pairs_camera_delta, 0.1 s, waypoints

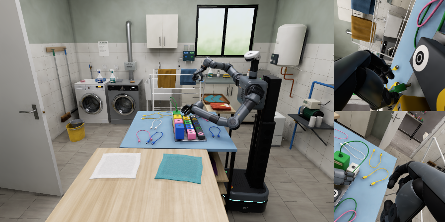R 307 -296 1956, 2 98 20, -100 0 9, 13, tips 17 26 107, 26 67 109, 6 44 75, -13 40 66. L 172 28 1894, -62 64 44, 1 57 -82, 28, tips 17 -25 123, 26 -69 125, 6 -69 125, -15 -69 121. Base. Camera 736, 0 -94 -34

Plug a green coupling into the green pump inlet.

R: position x=+0 y=+0 z=+0 rotation rx=+0.1 ry=+0.0 rz=+0.1 grip=+1 thumb thumb_x=+0 thumb_y=+0 thumb_z=+0 index index_x=+0 index_y=-1 index_z=+0 middle middle_x=+0 middle_y=+0 middle_z=+0 ring ring_x=+0 ring_y=+0 ring_z=+0 | L: position x=+0 y=+0 z=+0 grip=-1 thumb thumb_x=+0 thumb_y=+0 thumb_z=+0 index index_x=+0 index_y=+1 index_z=+0 middle middle_x=+0 middle_y=+1 middle_z=+0 ring ring_x=+0 ring_y=+1 ring_z=+0 | base forward=+0 left=+0 turn_left=+0.0
